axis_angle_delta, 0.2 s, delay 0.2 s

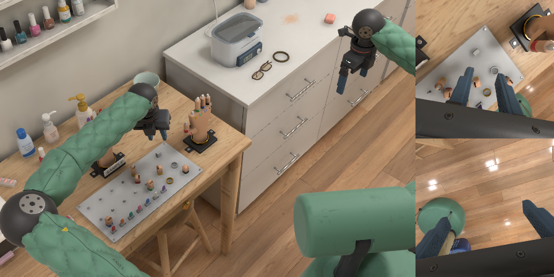R 464 -630 267, 0 0 -100, 0 -100 0, 110. L 797 -114 129, 6 -24 -97, -75 -65 11, 34. Base. Camera -106 528 1313, 49 -47 -74, -68 -73 1

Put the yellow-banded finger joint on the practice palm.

right position: 0.0 0.0 0.0
left position: 1.4 7.5 -4.3; rotation: 0.34 0.22 0.92 27.9
